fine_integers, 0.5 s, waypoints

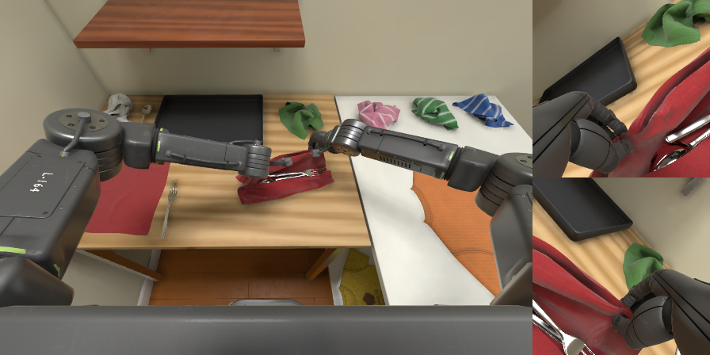R 577 -153 926, -2 6 -100, 97 25 -1, 0, tips 14 43 100, 16 53 105, 3 49 104, -11 46 102, -24 48 91. L 522 25 927, 1 -7 -100, -97 -26 1, 0, tips 14 -39 101, 17 -50 106, 3 -44 103, -10 -42 102, -23 -43 92. Base. Head 0 57. Camera 125 -1 1502, 54 0 -84, 0 -100 0
57737,-15278,92648,-18818,-24417,-570,0,1368,4266,9985,1609,5304,10512,272,4874,10375,-1064,4604,10228,-2367,4771,9148,52195,2514,92711,24543,-18849,797,0,1410,-3948,10127,1721,-5024,10601,257,-4406,10303,-1048,-4175,10217,-2318,-4341,9203,0,0,0,-7,9986

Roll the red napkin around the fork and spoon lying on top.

56377,-15665,93997,-18760,-24464,-574,0,1690,6320,8666,1660,3248,9679,376,4283,10078,-1065,4598,10229,-2357,4815,9150,50767,2071,94042,24444,-18927,1019,0,1745,-6443,8531,1648,-2718,9505,349,-3846,10016,-1048,-4220,10215,-2286,-4382,9200,-11,1,5,-13,9983
